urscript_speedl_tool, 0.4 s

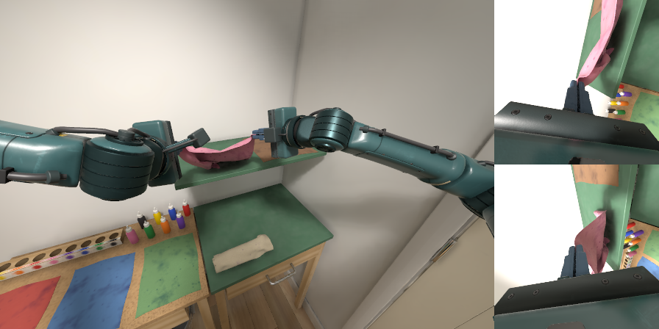R 30 159 445, -57 30 76, 12 95 -29, 2. L -169 161 361, -10 30 95, 12 95 -29, 2. Base. Head -12 30. Camera 1461, 0 50 87, 100 0 0

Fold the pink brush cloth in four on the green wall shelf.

speedl(in_tool([0.003, -0.053, -0.038, -0.11, -0.05, 0.02]), a=5) # right
rq_move(255) # right
speedl(in_tool([-0.004, -0.053, -0.040, -0.10, 0.01, -0.01]), a=5) # left
rq_move(255) # left
set_base([0.000, 0.000, 0.000])
set_head([0.00, 0.00])
